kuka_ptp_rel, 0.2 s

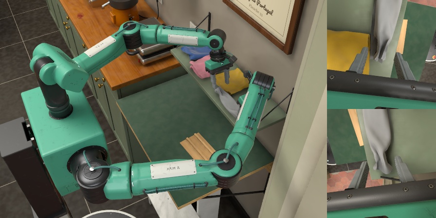R joints 91 25 -81 65 99 -89 -50, 739 -132 385, -1 26 -97, 100 0 -1, 54. L joints 96 19 -91 62 105 -83 -46, 740 62 386, 0 -26 -97, -100 0 0, 54. Torso joints 764. Base. Camera 27 -932 1504, 27 63 -72, 89 -45 -5

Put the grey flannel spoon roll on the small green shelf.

R: PTP_REL {A1 1.37, A2 0.20, A3 0.69, A4 -0.10, A5 0.55, A6 -1.67, A7 0.16}
R: GRIP(59.7)
L: PTP_REL {A1 1.83, A2 0.49, A3 -0.22, A4 0.13, A5 1.37, A6 -1.16, A7 -0.05}
L: GRIP(59.8)
SET_torso({t1 1.9})
